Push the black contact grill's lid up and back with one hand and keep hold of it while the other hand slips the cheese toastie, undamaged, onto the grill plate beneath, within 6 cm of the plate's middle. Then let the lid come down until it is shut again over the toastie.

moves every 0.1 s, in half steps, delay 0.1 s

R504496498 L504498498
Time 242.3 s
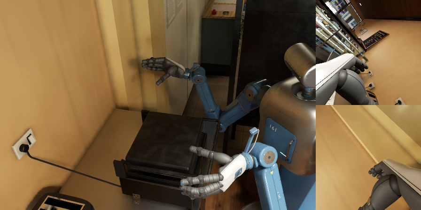C536 R475703607413505451453461579136t521485675i530648677m506649678r482650673l460647646e583817628 L515693422403500525525500597136t521515675i530352677m506351678r482350673l460353646e613792395

R504494498 L504496500
R504488498e499490498 L504488500e501492502
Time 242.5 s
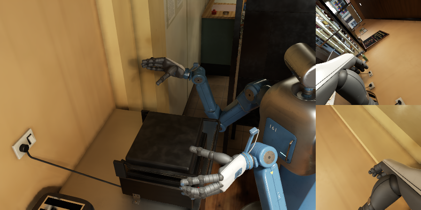C536 R475703607413505451453461579136t521485675i530648677m506649678r482650673l460647646e583817628 L515693422403501525525500597136t521515675i530352677m506351678r482350673l460353646e613792395

R504478500e501480497 L504478500e501482502
R506468499e501470497 L504468498e503472501
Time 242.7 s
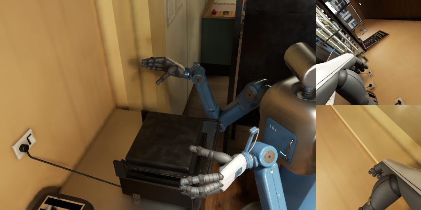C536 R475701607413505451453461579136t521485675i530648677m506649678r482650673l460647646e583815628 L514691422403500525525500597136t521515675i530352677m506351678r482350673l460353646e613790395

R506460499e499464498 L506462498e502464499
R504450498e494454501 L504452498e497456499
